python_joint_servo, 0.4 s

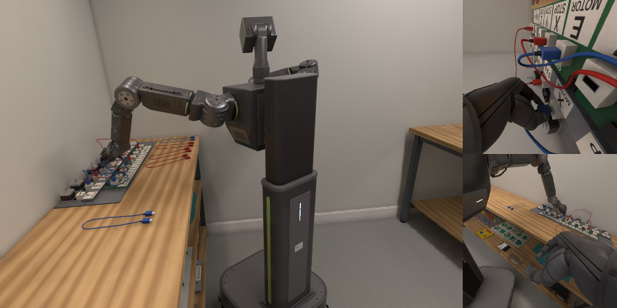R joints -55 118 54 126 142 -51 -25, 330 -123 196, -45 14 -88, 29 96 1, 17, tips 12 19 105, 13 60 105, 5 36 63, -8 33 56, -18 32 50. L joints -59 132 -3 86 152 31 -62, 577 547 50, 38 63 -68, -90 42 -11, 4, tips 10 -28 103, 13 -51 105, 6 -38 53, -8 -36 47, -18 -35 43. Torso joints 684. Base. Camera -782 702 526, 78 -51 -36, -57 -82 -6
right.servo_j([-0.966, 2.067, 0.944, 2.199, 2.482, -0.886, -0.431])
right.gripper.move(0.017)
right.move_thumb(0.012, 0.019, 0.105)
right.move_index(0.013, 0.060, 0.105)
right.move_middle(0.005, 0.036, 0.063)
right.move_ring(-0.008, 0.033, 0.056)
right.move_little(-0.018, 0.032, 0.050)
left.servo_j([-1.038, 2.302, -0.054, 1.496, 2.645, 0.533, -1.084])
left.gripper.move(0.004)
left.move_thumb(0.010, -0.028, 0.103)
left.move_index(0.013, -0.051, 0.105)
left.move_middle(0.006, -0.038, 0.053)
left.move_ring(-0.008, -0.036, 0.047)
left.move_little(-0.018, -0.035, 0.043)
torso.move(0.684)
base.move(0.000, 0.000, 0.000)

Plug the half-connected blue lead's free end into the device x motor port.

right.servo_j([-0.969, 2.077, 0.947, 2.192, 2.486, -0.886, -0.430])
right.gripper.move(0.016)
right.move_thumb(0.013, 0.019, 0.105)
right.move_little(-0.017, 0.032, 0.050)
left.servo_j([-1.081, 2.279, -0.018, 1.461, 2.604, 0.519, -1.060])
left.gripper.move(0.000)
left.move_thumb(0.024, -0.057, 0.089)
left.move_index(0.020, -0.019, 0.086)
left.move_middle(0.005, -0.038, 0.053)
left.move_ring(-0.008, -0.036, 0.046)
